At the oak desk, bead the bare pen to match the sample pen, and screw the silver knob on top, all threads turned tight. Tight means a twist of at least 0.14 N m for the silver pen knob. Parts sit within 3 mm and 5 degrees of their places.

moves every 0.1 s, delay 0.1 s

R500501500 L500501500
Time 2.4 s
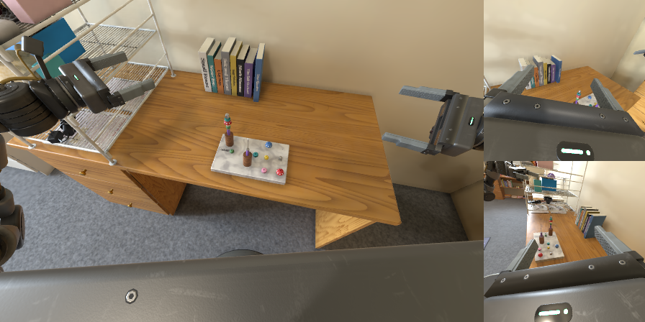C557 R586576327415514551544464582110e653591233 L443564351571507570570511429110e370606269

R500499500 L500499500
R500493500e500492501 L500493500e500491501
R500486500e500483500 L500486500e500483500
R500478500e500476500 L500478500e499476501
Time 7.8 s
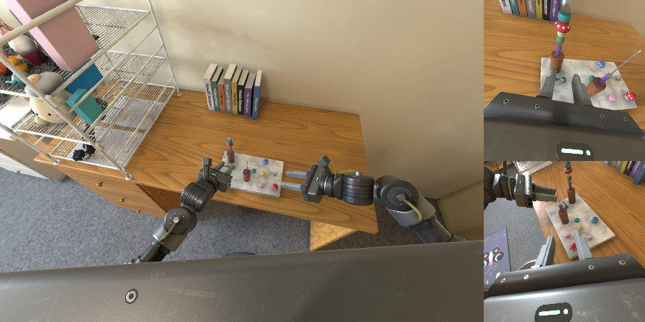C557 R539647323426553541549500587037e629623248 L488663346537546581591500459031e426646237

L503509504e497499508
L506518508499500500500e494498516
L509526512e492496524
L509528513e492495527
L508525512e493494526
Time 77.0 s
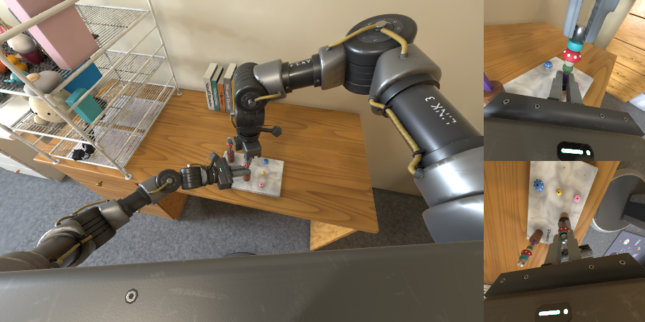C557 R507643339500600500511500401013e562550333 L509662340592525530532500405009e404629274

R500502499500545500500
R500501500500525500500
hold
hold
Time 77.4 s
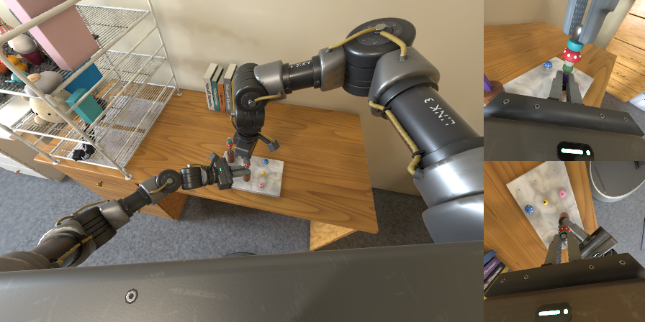C557 R507643340500600500462500408013e562550333 L509662340592525530532500405009e404629274

hold
R500501500500500500517 L500501501500499500521
hold
hold
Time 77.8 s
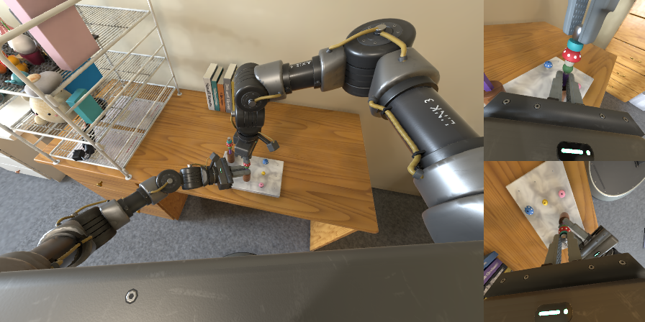C557 R507643340500600500462500407024e562550333 L509662341592526531532500405020e404629274

hold
R500501499
hold
hold
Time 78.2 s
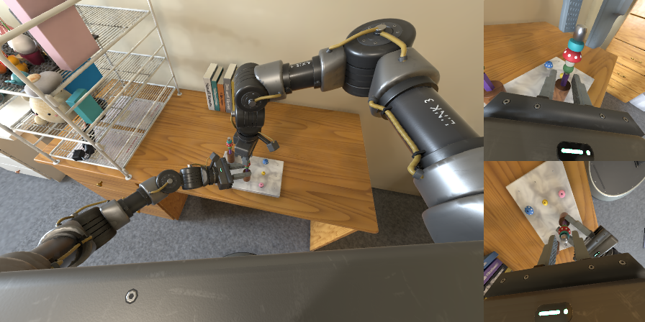C557 R507643339500600500462500408030e562550333 L509662341591526531532500405030e404629274

hold
R500496500e498491499 L496501498
R500487500e498479499 L489501496
R500478499500496500500e499470498 L479498493500500502500
R502473498500490500500 L470492489499500504500
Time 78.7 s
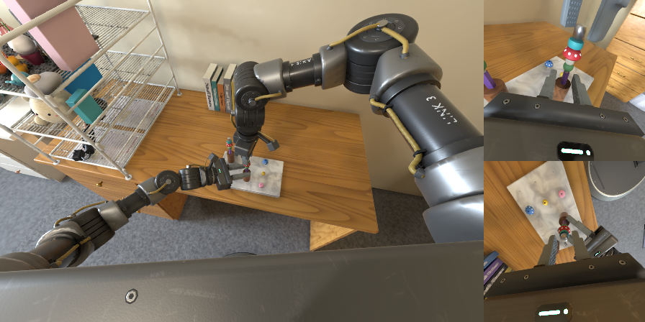C557 R507640339500600500462500407030e561544333 L506662340591526531532500405030e400628272

R504472496500485500500 L464485487498500506500
R506475495500483500500 L464480487497500508500
R507479494500482500500 L467478489497500508500
R509480493500481500500 L470480490497501507500
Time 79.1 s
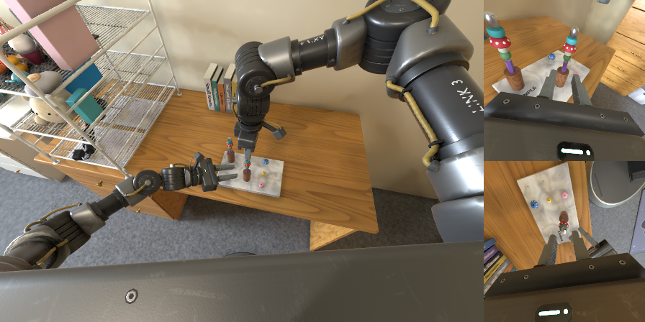C557 R509629338500600500482500402030e565535332 L492655335588535531533500406030e386621269

R510482492500482500500 L476484492498501506500
R510483491500484500500 L482488494
R510485492499487500500 L489493496499500502500
R509488492499491500500 L496497498
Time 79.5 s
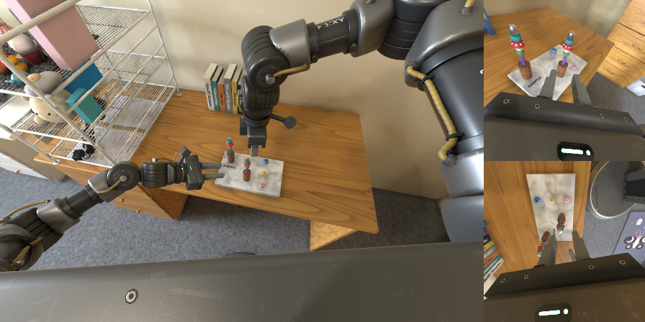C557 R513621335500600501506501400030e570528331 L483648332586542530533500405030e378615268

R506493495500494500500
R503498497
hold
R500501500
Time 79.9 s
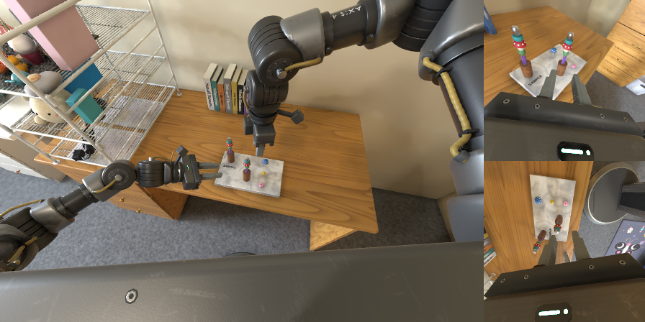C557 R515618333499600500513500401030e571527330 L483648331586543529533499405030e378615269

hold
L500501500
hold
hold
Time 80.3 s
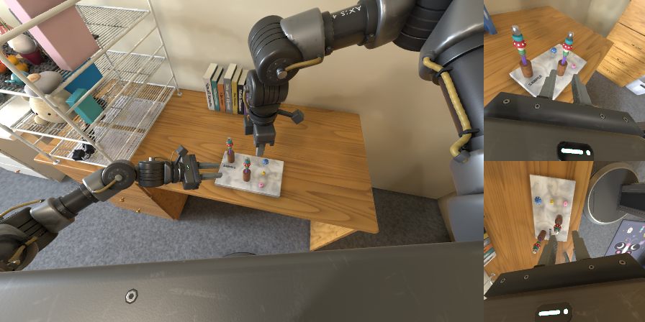C557 R515618333500600500513500401030e571527330 L483648332586542529532499405030e378615269

hold
hold
hold
hold
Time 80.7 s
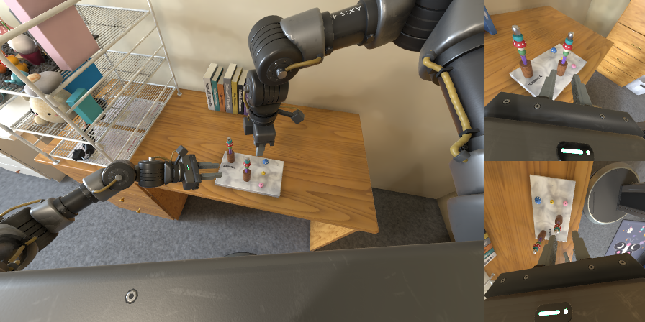C557 R515618333500600500513500401030e571527330 L483648332586542529532499405030e378615269

done
